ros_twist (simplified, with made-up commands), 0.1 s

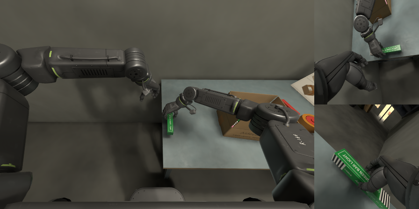R 515 -76 70, 0 0 -100, -8 100 0, 28, tips 13 18 104, 17 59 105, 3 58 105, -11 56 102, -23 73 92. L 491 39 266, 1 32 -95, -59 77 25, 56, tips 12 -5 105, 17 -73 106, 4 -74 105, -11 -74 102, -23 -75 91. Base. Head 0 50. Camera 132 0 646, 64 0 -77, 0 -100 0

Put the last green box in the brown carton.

right_twist: {linear: {x: 0.003, y: -0.123, z: 0.258}, angular: {x: -0.01, y: -0.01, z: -0.50}}
right_gripper: {position: 0.014}
right_thumb: {thumb_x: 0.000, thumb_y: 0.000, thumb_z: 0.000}
right_index: {index_x: 0.000, index_y: 0.000, index_z: 0.000}
right_middle: {middle_x: 0.000, middle_y: 0.000, middle_z: 0.000}
right_ring: {ring_x: 0.000, ring_y: 0.000, ring_z: 0.000}
right_little: {little_x: 0.000, little_y: 0.000, little_z: 0.000}
left_twist: {linear: {x: 0.000, y: 0.000, z: 0.000}, angular: {x: 0.00, y: 0.00, z: 0.00}}
left_gripper: {position: 0.056}
left_thumb: {thumb_x: 0.000, thumb_y: 0.000, thumb_z: 0.000}
left_index: {index_x: 0.000, index_y: 0.000, index_z: 0.000}
left_middle: {middle_x: 0.000, middle_y: 0.000, middle_z: 0.000}
left_ring: {ring_x: 0.000, ring_y: 0.000, ring_z: 0.000}
left_little: {little_x: 0.000, little_y: 0.000, little_z: 0.000}
cmd_vel: {linear: {x: 0.000, y: 0.000}, angular: {z: 0.00}}
head: {pan: 0.00, tilt: 0.00}
